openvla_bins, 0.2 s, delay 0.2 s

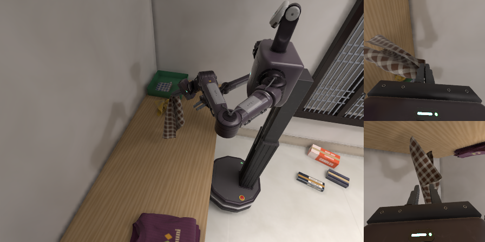R 105 -99 1364, -81 53 -26, 57 59 -57, 26. L -45 -161 1109, -76 17 62, -51 -75 -42, 2. Base. Camera 1145, 2 -71 -70

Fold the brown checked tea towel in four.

126 125 123 128 120 120 67 130 126 130 127 143 142 0 128 128 128
